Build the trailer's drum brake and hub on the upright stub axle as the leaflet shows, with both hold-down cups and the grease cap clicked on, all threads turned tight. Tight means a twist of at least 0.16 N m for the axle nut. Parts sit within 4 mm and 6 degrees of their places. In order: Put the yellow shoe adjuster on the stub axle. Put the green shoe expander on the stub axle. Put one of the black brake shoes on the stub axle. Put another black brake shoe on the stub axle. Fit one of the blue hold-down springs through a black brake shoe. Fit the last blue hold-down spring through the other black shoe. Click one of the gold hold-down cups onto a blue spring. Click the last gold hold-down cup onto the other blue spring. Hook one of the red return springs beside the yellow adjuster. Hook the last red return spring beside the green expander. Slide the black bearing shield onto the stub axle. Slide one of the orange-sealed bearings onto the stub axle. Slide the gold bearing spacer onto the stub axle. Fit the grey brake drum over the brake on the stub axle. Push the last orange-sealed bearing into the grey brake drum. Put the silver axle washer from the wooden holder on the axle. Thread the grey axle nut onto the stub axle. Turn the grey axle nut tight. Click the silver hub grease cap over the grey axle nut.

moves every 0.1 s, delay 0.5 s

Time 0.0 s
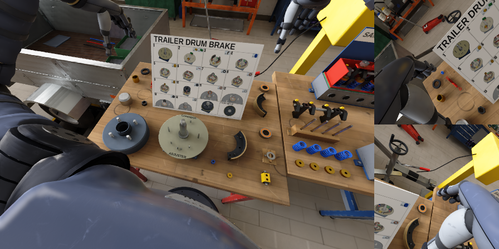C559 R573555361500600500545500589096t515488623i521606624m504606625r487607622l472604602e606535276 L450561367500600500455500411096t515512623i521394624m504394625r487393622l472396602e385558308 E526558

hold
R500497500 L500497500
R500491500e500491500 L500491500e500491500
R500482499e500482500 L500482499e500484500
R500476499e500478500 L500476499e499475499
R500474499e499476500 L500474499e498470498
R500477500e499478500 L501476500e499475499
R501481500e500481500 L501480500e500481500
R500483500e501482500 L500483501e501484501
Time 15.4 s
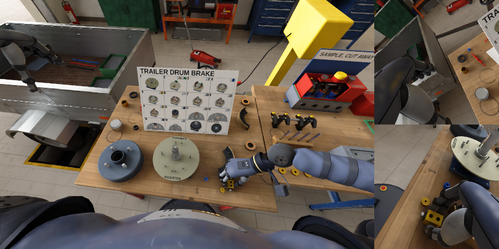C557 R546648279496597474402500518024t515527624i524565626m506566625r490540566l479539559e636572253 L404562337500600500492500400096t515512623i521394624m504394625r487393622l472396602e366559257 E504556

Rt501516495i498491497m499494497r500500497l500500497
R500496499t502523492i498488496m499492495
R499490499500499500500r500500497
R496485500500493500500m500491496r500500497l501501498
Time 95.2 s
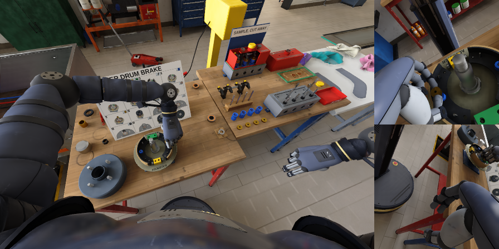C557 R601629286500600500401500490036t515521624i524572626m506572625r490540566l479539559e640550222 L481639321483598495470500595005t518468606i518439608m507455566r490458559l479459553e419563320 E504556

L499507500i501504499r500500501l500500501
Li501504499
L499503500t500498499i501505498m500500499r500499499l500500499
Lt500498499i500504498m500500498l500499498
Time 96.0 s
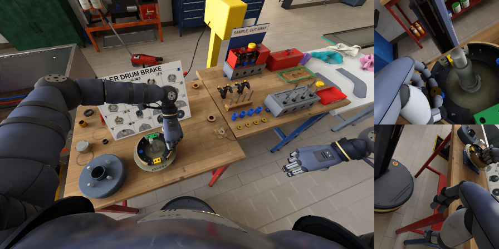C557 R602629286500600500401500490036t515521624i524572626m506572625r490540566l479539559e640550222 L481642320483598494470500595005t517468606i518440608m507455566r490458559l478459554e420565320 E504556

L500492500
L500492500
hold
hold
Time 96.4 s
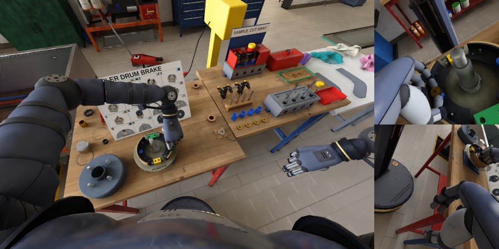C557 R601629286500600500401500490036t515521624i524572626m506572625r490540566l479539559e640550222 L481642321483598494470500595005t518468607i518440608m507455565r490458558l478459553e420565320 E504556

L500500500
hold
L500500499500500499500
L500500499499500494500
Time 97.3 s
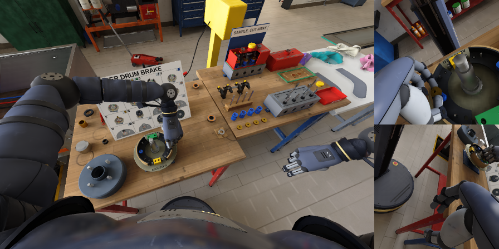C557 R601629286500600500401500490036t515521624i524572626m506572625r490540566l479539559e640550222 L481639320485599494470501595005t518468606i518440608m507456567r490459559l479459553e418564320 E504556

hold
hold
L500504500
L500507501
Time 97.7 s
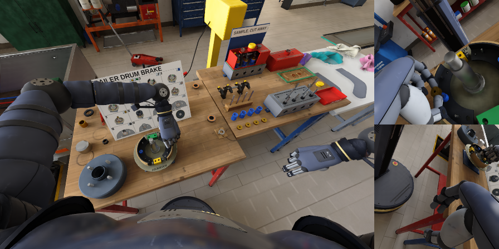C557 R602629286500600500401500490036t515521624i524572626m506572625r490540566l479539559e641550222 L482640320502600491471509595005t518468606i518440608m507456567r490459559l479459553e413566317 E504556

L500508501
L500507500
L500505500
hold
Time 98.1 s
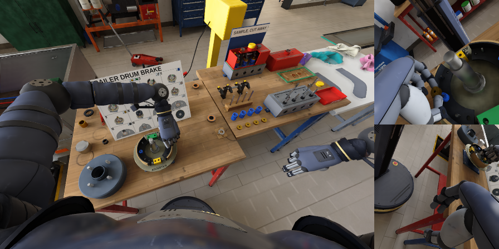C557 R601629286500600500401500490036t515521624i524572626m506572625r490540566l479539559e640550222 L482640320502600491471509595005t518468606i518440608m507456567r490459559l479459553e412566317 E504556

Li501504498m500499499
Lt500498499m500499498r499499499l500500499
Lt500497498i501505497r499499498
L499500499t500496498i501506497m500500498l500499498
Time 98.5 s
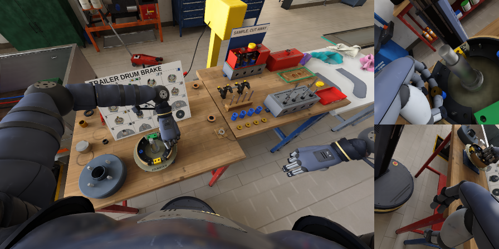C557 R601629286500600500401500490036t515521624i524572626m506572625r490540566l479539559e640550222 L482642321502600492471509595004t518468606i518440608m507456567r490459559l479459553e413568317 E504556

L499496499m500500498r500499498
L500493500
L500492500t500498499i501504499
Lt499500499i500502499
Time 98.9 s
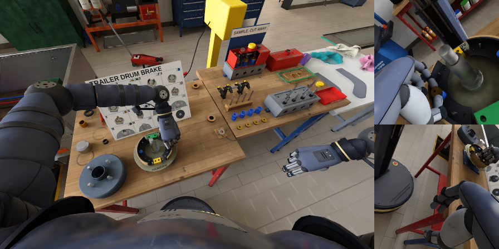C556 R602629286500600500401500490036t515521624i524572626m506572625r490540566l479539559e641550222 L482642321502600492471508595005t518468606i518440608m507456566r490458559l479459553e413568317 E504556

Lm500500502r500501501l500501501
Li500503499r500501502l500501502
Lm500500503
hold
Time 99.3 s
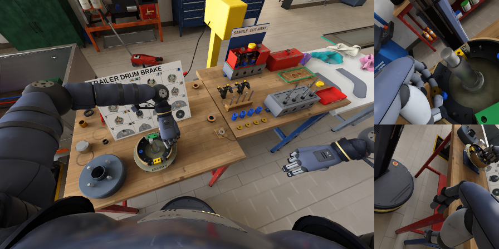C557 R601629286500600500401500490036t515521624i524572626m506572625r490540566l479539559e640550222 L482641321502600492471509595005t518467606i518440607m507455563r490457557l478458551e412567317 E504556

L500503500
L500506500
L500507500
L500507500
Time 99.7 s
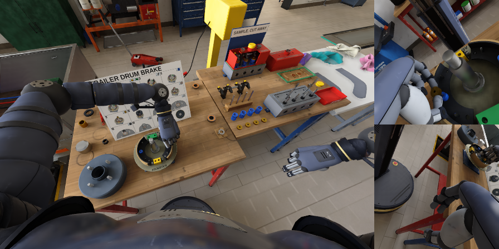C557 R601629286500600500401500490036t515521624i524572626m506572625r490540566l479539559e640550222 L482640321502600491471509595005t517468606i518440608m507456565r490458558l478459553e412567317 E504556

hold
Lr500500501
Lt500498499i501504498l501500500
Lt500497499m500500499r500500499
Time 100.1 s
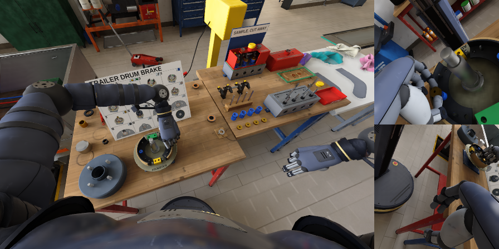C557 R601629286500600500401500490036t515521624i524572626m506572625r490540566l479539559e640550222 L482642321502600491471509595005t517468606i518440608m507456566r490458558l478459553e412568317 E504556

Li501505498m500500498r500499498l501499499
L500501500m500500497l500499498
L500500499t500498499i500503498m500500498
Lt500499499i500501499m500500501r500501500l500501500
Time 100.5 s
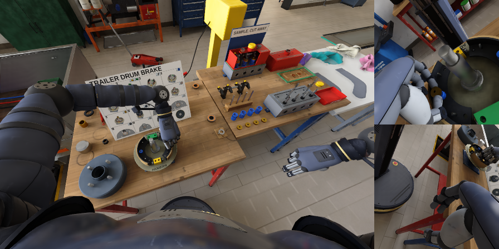C556 R602629286500600500401500490036t515521624i524572626m506572625r490540566l479539559e640550223 L482642321502600492471508595005t517468606i518440608m507456566r490458559l478459553e413568317 E504556

L500500500t500501500i500499500m500500502r500501501l500501501
Lt500502500i500498500
Lt500504501i500497500l500500501
Lt500505500i500496500
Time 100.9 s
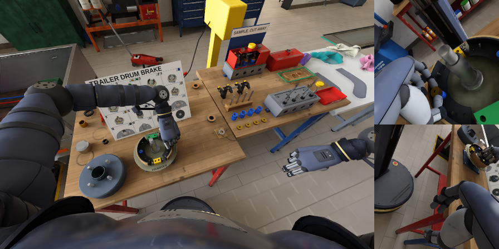C557 R602629286500600500401500490036t515521624i524572626m506572625r490540566l479539559e640550222 L482642321502600492471508595005t518468606i518440608m507455564r490457557l478458552e413568317 E504556

hold
Lt500504500
L499500501
L499498501502500500500t499503500
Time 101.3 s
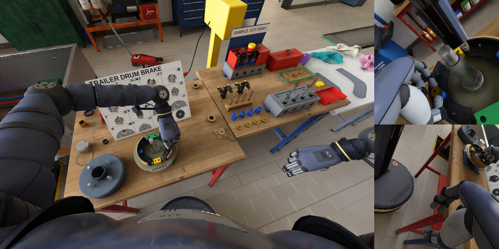C557 R601629286500600500401500490036t515521624i524572626m506572625r490540566l479539559e640550222 L482642321502600492471509595007t518469606i518438608m507455566r490458558l478459553e413568317 E504556

L499496500504500501500t500498501i500504500m500501509r500501508l501502507e496491500
L500494499505500501500t500490501i500505500e497489501
L500494499505500501500t500490500i500505500
L500496499503500501500t500497500i500505500r500500502
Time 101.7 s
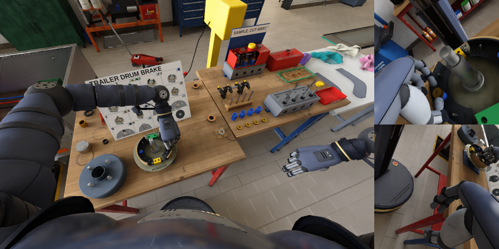C556 R601629286500600500401500490036t515521624i524572626m506572625r490540566l479539559e640550222 L482642321502600492471509595012t518473606i518435608m507455566r490458558l478459553e413568317 E504556

Lt500500499
Lt500501500
L500501501t500498500
L500505500t500501500
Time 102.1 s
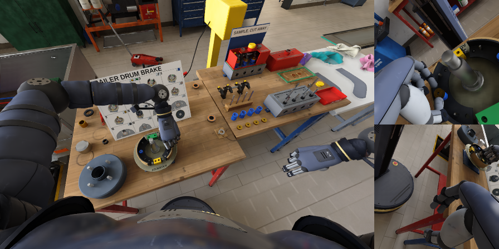C557 R602629286500600500401500490036t515521624i524572626m506572625r490540566l479539559e641550222 L482640321501600498471502596006t517469607i518438608m507457574r490460565l479461559e412565317 E504556

L500509499t500498499i500503499m500500498r500500498l500499498
L499512500t500498500i500500499m499500500r500501500l500500499
L499515500t500499500i500501500m500500499
L499519500t501500501m500500498r500500498l500500498
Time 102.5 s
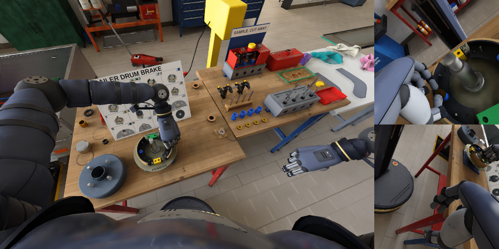C557 R601629286500600500401500490036t515521624i524572626m506572625r490540566l479539559e640550222 L482640321500600500471500596002t517467606i518442608m507457574r490459566l479461560e411564317 E504556

L499522500500500500500i500500502m500500497r500500497l501500497
Lm500500497
Lm500500497r500500497l501499498
L498514499
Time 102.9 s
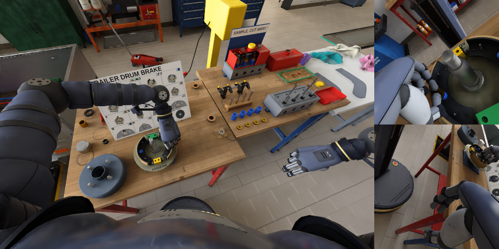C556 R601629286500600501401500490036t515521624i524572626m506572625r490540566l479539559e640550223 L482642321500600500470500596000t517464604i519445605m506457574r490460565l478461559e411565317 E504556

L498507499m500500498
L498501499t500503504i499498504m499500500r500500501
L499496499t500507504i498493504m500500502r500500502l500500502e500495501
L499495500t500509503i498489503r500500504
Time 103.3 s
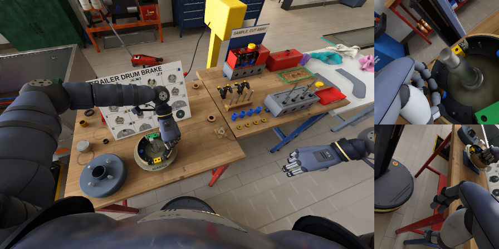C556 R602629287500600501401500490036t515521624i524572626m506572625r490540566l479539559e641550224 L482642322501600501470500595000t518463602i520443603m506457571r490460563l479461556e412566318 E504556

Lt500508501i499490501m500500502r500499503
Lt500504500i499495500m500500502r500500502l500500502
Lm500500504r500500502
L500503500m500500503
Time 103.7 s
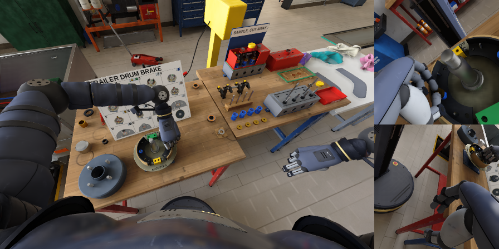C557 R601629286500600500401500490036t515521624i524572626m506572625r490540566l479539559e640550222 L482641321500600500470500596000t517464605i519444606m506457569r490460562l479460555e411566316 E504556

L499506500t500496500i500504500l500501501
L499507500t500495500i501505500l500501501
L500506500i501505500
Lt500497500i501505500
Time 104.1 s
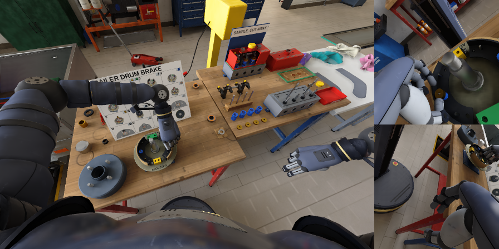C557 R601629286500600500401500490036t515521624i524572626m506572625r490540566l479539559e640550222 L482640321500600500470500596013t517473607i517433608m506457572r490460565l479460558e411564317 E504556

Lt500503500i500505500
Li500505500
Lt500500499i500501499r500500499
L500501500t500497499i500502498m500500498r500500497l500500498
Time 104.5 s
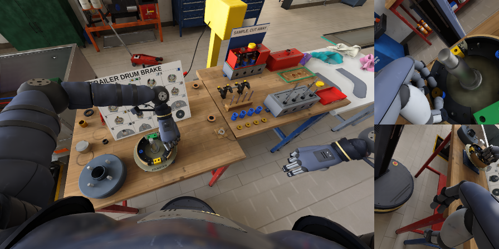C557 R602629286500600500401500490036t515521624i524572626m506572625r490540566l479539559e640550222 L481643321500600500470500595008t517470607i518437608m506457574r490460566l479461559e411565316 E504556

Lt500497499m500500497l501500497
L500499500t500497499m500500497r500500497
L500497500i500503499m500500497r500500497l501499498
L500496500m500500497l500499498
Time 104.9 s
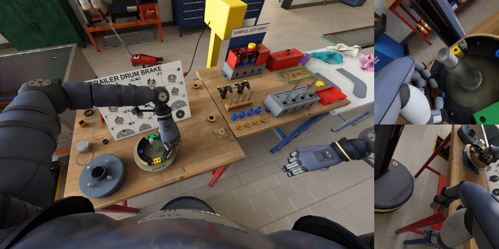C556 R601629286500600500401500490036t515521624i524572626m506572625r490540566l479539559e640550222 L482643321500600500470500596007t517471607i518441608m506457574r490460566l479461559e411566317 E504556

L500496500m500500497r499499498
L500497500
hold
hold
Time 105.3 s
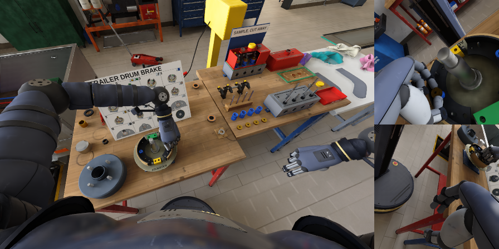C557 R602629286500600500401500490036t515521624i524572626m506572625r490540566l479539559e641550222 L482643321500600500470500596005t518469606i518440608m506457571r491460563l479461557e412566316 E504556

R500491500 Lr500499499l500500499
R500481500 L500499500i500501500r500500499l500500499
R500468499 Lt500501500i500499500r500501500l500500501
R500457499 L500498500t500503500i500498500r500500501l500500501
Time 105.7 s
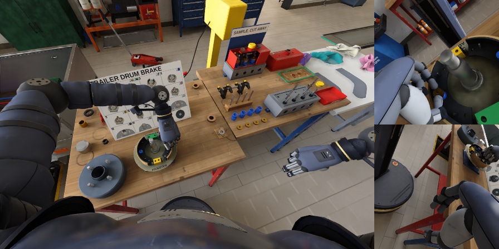C557 R601629286500600500401500490036t515521624i524572626m506572625r490540566l479539559e640550222 L482641321500600500470500596005t518468606i518440608m506457568r490459561l479460555e411565317 E504556

R499451499 L500495500t500504500i500496499
R499449500 L499491499500499500500t500504500i499494500m500500502r500500502l501500501
R500450500 L498482499500495500500m500500504r500500502l500500502
R501454500 L497474500500489500500m500500505r500501503e486485495
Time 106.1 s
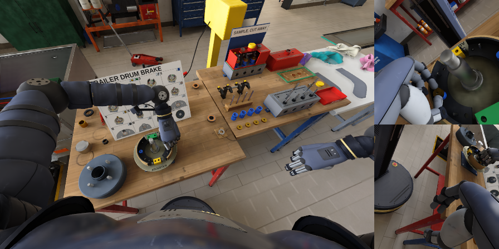C557 R601623286500600500401500490036t515521624i524572626m506572625r490540566l479539559e640549221 L482641321500600500470500596005t518468606i518440608m506457568r490459560l478460554e411565316 E504556

R501464501 L494468501500481500500m500500504r500500502l500500502e476481489
R500476501 L491465501500475500500r500500502e469481483
R500488500 L489465501500472500500r500500502e469482480
L488467500499472500500m500500501l501500501
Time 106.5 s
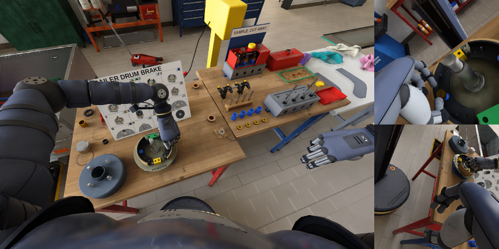C557 R601602286500600501401501490036t515521624i524572626m506572625r490540566l479539559e639548216 L481638321500600500469500595011t517472606i518435608m506457569r490459562l478460556e411564316 E504556

R500500500 L489468500499472500500
L490467501500471500500
L490469501500473500500l500501501
L491473501500476500500e479486476
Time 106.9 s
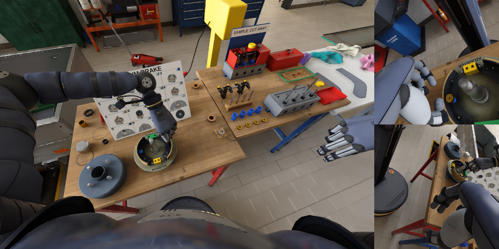C557 R602588286500600501401500490036t515521624i524572626m506572625r490540566l479539559e639548216 L479624321500600500441500581013t518473606i517434608m506457573r490460565l478460558e401557312 E504556

L495482501500481500500e488489484
L498491500500487500500
hold
L500499501
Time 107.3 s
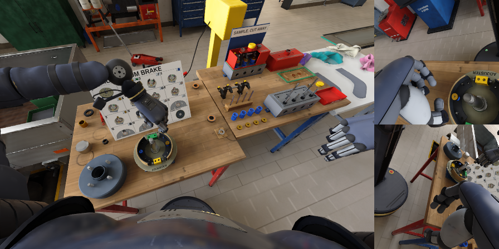C557 R602588286500600500401500490036t515521624i524572626m506572625r490540566l479539559e639549216 L474609321500600500413500549013t518473606i517434608m506457574r490460566l479460559e387550301 E504556

hold
hold
hold
B502500505
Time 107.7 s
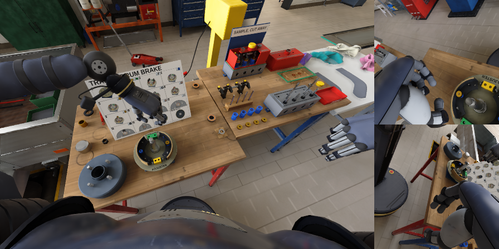C556 R602587286500600500401500490036t515521624i524572626m506572625r490540566l479539559e639549216 L472602322500600500403500525013t518473606i517434608m506457574r490460566l478461560e381545293 E504556

B505500514
B509500525
L499501501499499500500 B513500534
R498500503 L498501501 B517501543
B520501551
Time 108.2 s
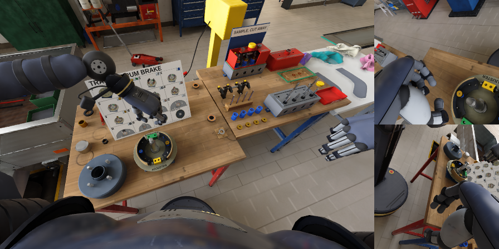C557 R602587286500600500401500490036t515521624i524572626m506572625r490540566l479539559e639549216 L472602322500600500403500525013t518473606i517434608m506457574r490460566l478461560e381545293 E504556

B523501558
B525501563
B527502570
R499500501 B528502575
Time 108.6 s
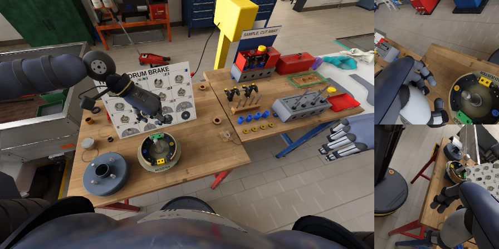C556 R602587286500600501401500490036t515521624i524572626m506572625r490540566l479539559e639549217 L472602322500600500403500525013t518473606i517434608m506457574r490460566l478461560e380545293 E504556

L498500501 B529502577
B530502577
B530502578
B530502578
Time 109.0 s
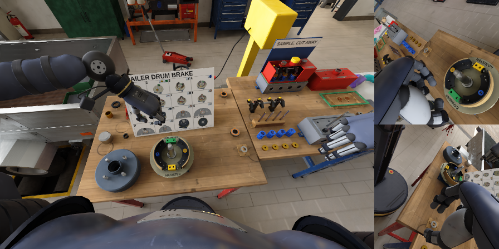C556 R602587287500600500401500490036t515521624i524572626m506572625r490540566l479539559e639549217 L471602322500600500403500525013t518473606i517434608m506457574r490460566l478461560e380545293 E504556

B529502576
B527502572
B525502567
B523502560
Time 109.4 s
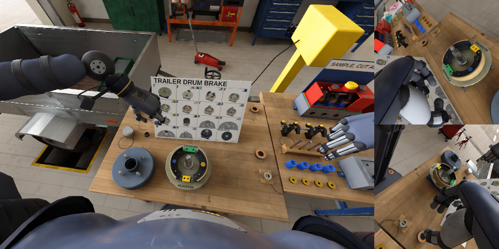C557 R602587287500600500401500490036t515521624i524572626m506572625r490540566l479539559e639549217 L471602322500600499403500525013t518473606i517434608m506457574r490460566l478461560e380545292 E504556

B521502553
B518501545
L501500499 B514501536
R501500498 B510501528
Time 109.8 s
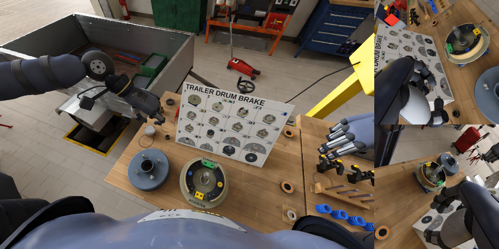C557 R602587287500600500401500490036t515521624i524572626m506572625r490540566l479539559e639549216 L471602321500600499403500525013t518473606i517434608m506457574r490460566l478461560e380545292 E504556

B507501519
B503501509
R501499498 L501499499
hold
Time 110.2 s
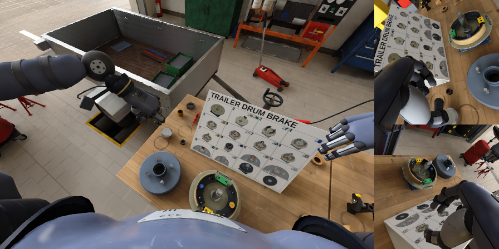C557 R602587287500600500401500490036t515521624i524572626m506572625r490540566l479539559e640549217 L471602321500600499403500525013t518473606i517434608m506457574r490460566l478461560e381545292 E504556

hold
hold
hold
B500500500 E495500
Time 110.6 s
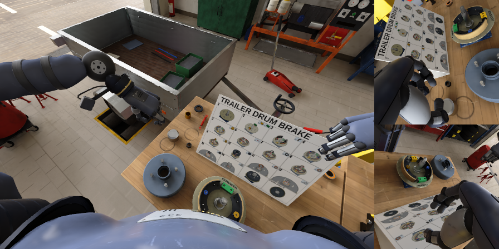C557 R602587286500600500401500490036t515521624i524572626m506572625r490540566l479539559e640549216 L472602321500600499403500525013t518473606i517434608m506457574r490460566l478461560e381545292 E504556

E474500
E445500
E422500
E418500
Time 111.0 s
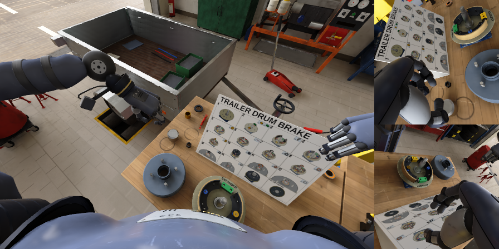C556 R602587286500600500401500490036t515521624i524572626m506572625r490540566l479539559e639549217 L472602322500600500403500525013t518473606i517434608m506457574r490460566l478461560e381545293 E504556

E437500
hold
hold
hold
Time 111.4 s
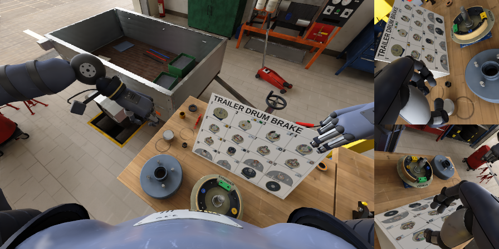C557 R597587295500600500402500481036t515521624i524572626m506572625r490540566l479539559e640549229 L464602318500600500401500516013t518473606i517434608m506457574r490460566l478461560e376545281 E499556

hold
hold
hold
hold
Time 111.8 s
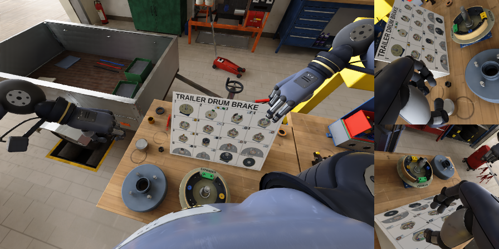C557 R575587320500600500412500453036t515521624i524572626m506572625r490540566l479539559e636549269 L441602303500600499401500486013t518473606i517434608m506457574r490460566l478461560e367545242 E482556

Rt500499500i500503500
Rt500492502i498512502m499489493
Rt499480501i495523501m499478477
Rt500472499i495528498m500473459
Rt500475497i493522496m501483459
Rm501494473
hold
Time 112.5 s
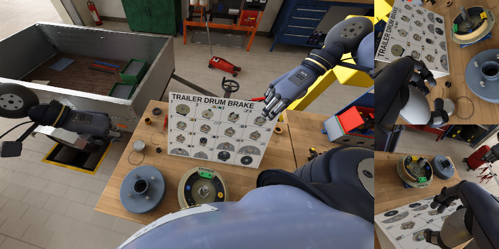C557 R573587321500600500413500452037t515520624i524573626m506572625r490540566l479539559e635549272 L440602302500600499401500485013t518473606i517434608m506457574r490460566l478461560e367545240 E481556

Rm500500496
hold
hold
hold
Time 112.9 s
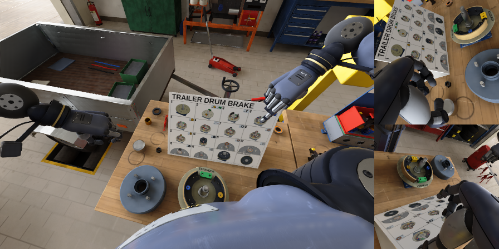C557 R573587321500600500413500452066t515492624i517603624m506544582r490540566l479539559e635549272 L440602302500600499401500485013t518473606i517434608m506457574r490460566l478461560e367545240 E481556

R498495504500501500500t500511502i500488502
R494491510500502500500t500516501i499482498
R488492521500503500500t500515498i500483496
R483494531499504500500t500511494i500487487
R480496538499505500500t500510487i501489485
R479497541500505500500t501510485i501490488
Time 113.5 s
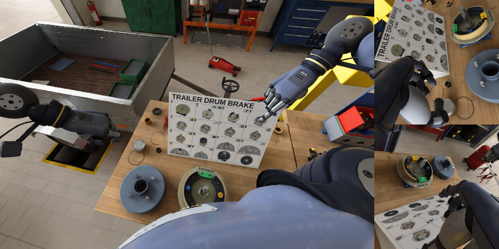C557 R573587321500600500413500452071t515488623i515605624m506544575r490540566l479539559e635549272 L440602302500600499401500485013t518473606i517434608m506457574r490460566l478461560e367545240 E481556

R479497542501505500500t501511487i501490494
R480497541501504500500t501512493i501491499
R480497541501504500500t501510498i501495500
R480497541501505500500t500504500i500497500e477499534
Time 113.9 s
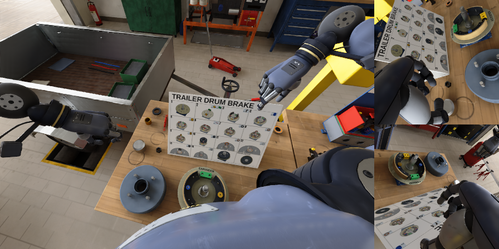C556 R569584330500600500410500456044t515505622i515585619m506544575r490540566l479539559e633549282 L440602302500600500401500485013t518473606i517434608m506457574r490460566l478461560e367545240 E481556

R481497539501505500500i500499500e477498531
R484497536501504500500t500499500e478499526
R488498527501503500500t501502500e482499520
R492499517501503500500t501502499i501497499m500500499r500500499e489499513
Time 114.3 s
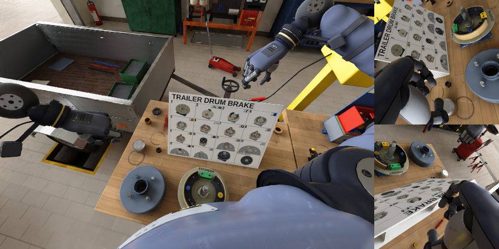C557 R560582348500600499407500462024t516519607i517572608m506544575r490540566l479539559e625550299 L440602302500600500401500485013t518473606i517434608m506457574r490460566l478461560e367545240 E481556

R497499508i500499500r500499500e494500505
Rt500501500r500499500e498500501
R501499499500500500500i500501500r499500500
R500500499i500501500m500500501r500501500
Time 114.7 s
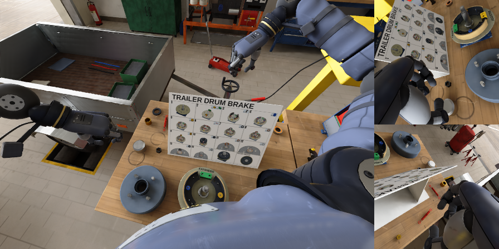C557 R552582366500600499405500468018t516523607i517569608m506544575r490540566l479539559e615551313 L440602302500600499401500485013t518473606i517434608m506457574r490460566l478461560e367545240 E481556

hold
Re501492498 Le500501500
Re502486497
Re502485497
